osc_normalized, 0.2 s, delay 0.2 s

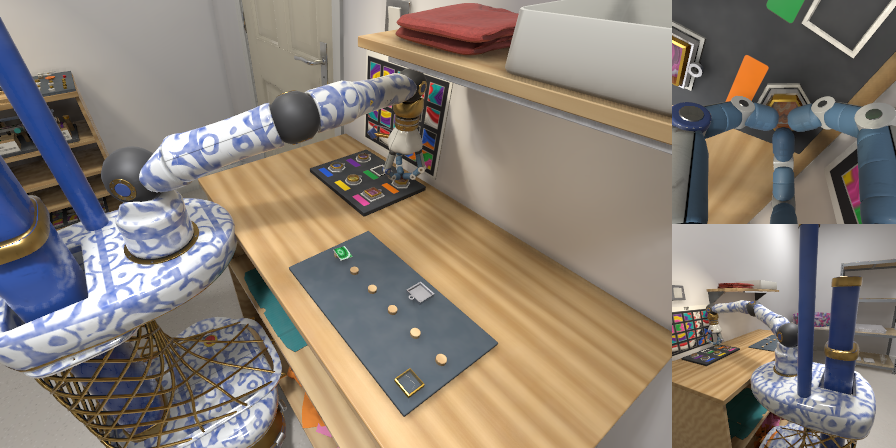R 674 -112 35, 1 0 -100, 100 0 1, 10, tips 0 -14 132, 11 6 132, -11 6 132. Base. Camera 66 -732 556, 42 66 -63, 84 -55 -2

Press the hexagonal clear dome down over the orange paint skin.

[0.002, -0.002, -0.006, 0.000, 0.000, 0.000, 0.82, 0.000, 0.000, 0.000, 0.000, 0.000, 0.000, 0.000, 0.000, 0.000, 0.000, 0.000, 0.000]
